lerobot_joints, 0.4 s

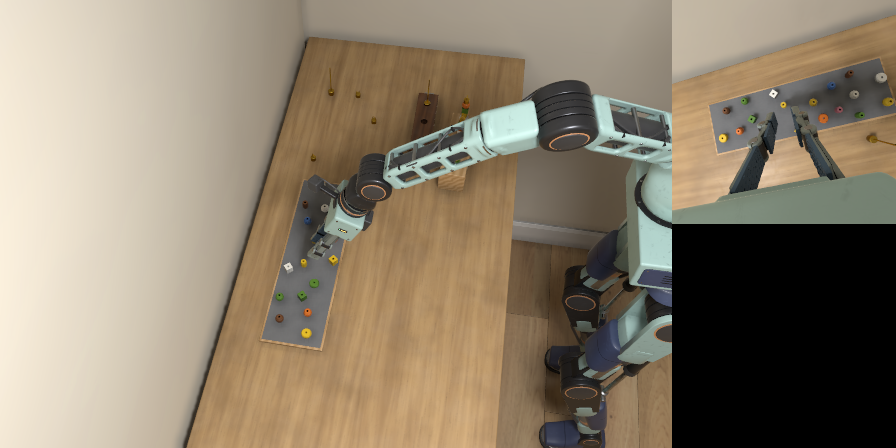R joints -27 53 -21 79 19 27 3, 723 149 100, 43 0 -90, -1 -100 0, 27. Torso joints 438. Base. Camera 483 1000 1468, 13 -55 -83, -98 -18 -3
{"j1.pos": -27.3, "j2.pos": 53.0, "j3.pos": -20.6, "j4.pos": 78.7, "j5.pos": 19.4, "j6.pos": 26.8, "j7.pos": 3.1, "grip.pos": 20, "t1.pos": 437.8, "forward.pos": 0.0, "left.pos": 0.0, "turn_left.pos": 0.0}

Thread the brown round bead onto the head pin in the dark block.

{"j1.pos": -27.3, "j2.pos": 62.6, "j3.pos": -15.3, "j4.pos": 60.7, "j5.pos": 16.9, "j6.pos": 33.0, "j7.pos": -1.6, "grip.pos": 20, "t1.pos": 437.8, "forward.pos": 0.0, "left.pos": 0.0, "turn_left.pos": 0.0}
